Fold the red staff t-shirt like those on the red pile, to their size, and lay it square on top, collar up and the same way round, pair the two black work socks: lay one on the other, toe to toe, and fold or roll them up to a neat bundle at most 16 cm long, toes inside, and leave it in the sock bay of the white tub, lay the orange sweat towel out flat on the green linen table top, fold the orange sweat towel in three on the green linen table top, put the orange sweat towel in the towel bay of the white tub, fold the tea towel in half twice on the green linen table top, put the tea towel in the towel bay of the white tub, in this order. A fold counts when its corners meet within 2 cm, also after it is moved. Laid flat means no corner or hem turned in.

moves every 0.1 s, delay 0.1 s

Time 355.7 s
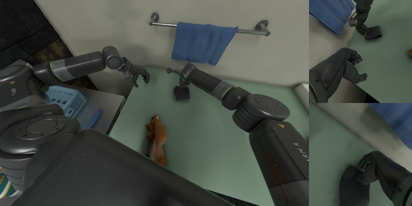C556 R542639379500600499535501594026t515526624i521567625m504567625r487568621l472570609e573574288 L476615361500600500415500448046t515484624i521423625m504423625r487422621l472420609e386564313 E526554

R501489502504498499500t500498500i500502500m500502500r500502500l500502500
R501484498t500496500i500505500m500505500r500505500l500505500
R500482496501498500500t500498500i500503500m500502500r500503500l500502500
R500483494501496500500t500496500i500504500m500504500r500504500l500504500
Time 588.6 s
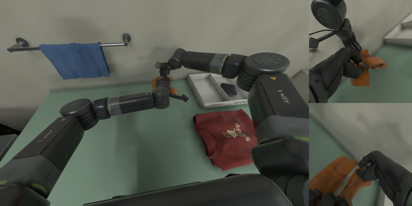C551 R512614400498600506464494593006t518540623i520562626m503560626r487554622l473555609e578551321 L514612368507588548486548414006t517459622i521436626m504439626r487444622l472444610e429584303 E491549

E524517
E537525
E534523
hold
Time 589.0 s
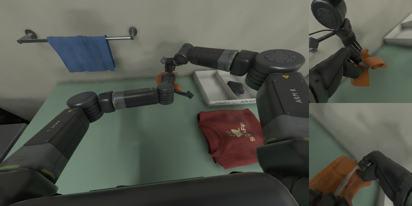C553 R520614399498600506468494595006t518540623i520562626m503560626r487554622l473555609e582550317 L521612368510588547482548414006t517459622i521436626m504439626r487444622l472444610e433583307 E494551

hold
hold
hold
hold
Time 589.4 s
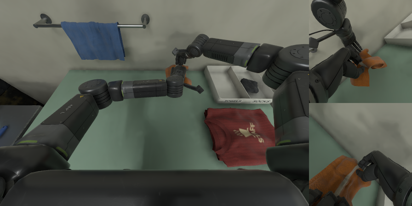C557 R536612397499600506478494597006t518540623i520562626m503560626r487554622l473555609e590549309 L534611365514588546474548417006t517459622i521436626m504439626r487444622l472444610e441582313 E500554

hold
R496499496 L496499496
R492499492 L492499492
R485500484500501500500 L485501485
R479501478 L479502479500501500500
R474503473500502500500 L474504475
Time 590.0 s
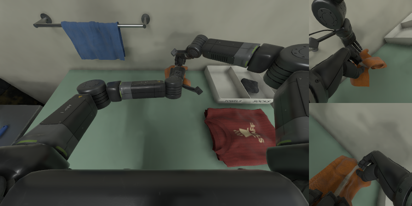C557 R534613394499600506478494597006t518540623i520562626m503560626r487554622l473555609e590549309 L531611363514587546474548417006t517459622i521436626m504439626r487444622l472444610e438583313 E500554

R473505472 L472506473500502500500e471506494
R472508472 L472508472e471506493
R474511473499501499500 L472510473e471507492
R474512473 L473512473500501500500e473509490
